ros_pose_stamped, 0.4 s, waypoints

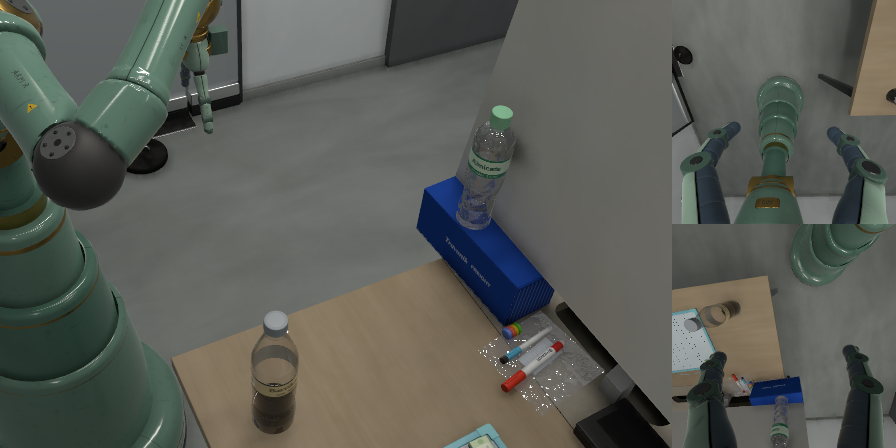R 240 -286 419, -2 -3 -100, 7 100 -3, 83, tips 0 -50 96, 0 49 97. L 353 -48 426, 0 0 -100, -8 -100 0, 65, tips 0 38 97, 0 -38 97. Camera -15 -1054 1065, 36 58 -73, 89 -46 7
right_pose: {position: {x: 0.2396, y: -0.2863, z: 0.4194}, orientation: {x: -0.035, y: -0.999, z: 0.015, w: 0.010}}
right_gripper: {position: 0.0832}
right_thumb: {thumb_x: 0.0000, thumb_y: -0.0495, thumb_z: 0.0964}
right_index: {index_x: 0.0000, index_y: 0.0490, index_z: 0.0969}
left_pose: {position: {x: 0.3530, y: -0.0477, z: 0.4258}, orientation: {x: -0.999, y: 0.041, z: 0.002, w: 0.002}}
left_gripper: {position: 0.0650}
left_thumb: {thumb_x: 0.0000, thumb_y: 0.0383, thumb_z: 0.0967}
left_index: {index_x: 0.0000, index_y: -0.0377, index_z: 0.0971}

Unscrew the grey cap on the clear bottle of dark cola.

right_pose: {position: {x: 0.2597, y: -0.3309, z: 0.3477}, orientation: {x: -0.136, y: -0.986, z: 0.099, w: 0.017}}
left_pose: {position: {x: 0.3417, y: -0.0870, z: 0.3702}, orientation: {x: -0.985, y: 0.171, z: 0.001, w: 0.001}}
left_gripper: {position: 0.0478}
left_thumb: {thumb_x: 0.0000, thumb_y: 0.0291, thumb_z: 0.0963}
left_index: {index_x: 0.0000, index_y: -0.0270, index_z: 0.0967}
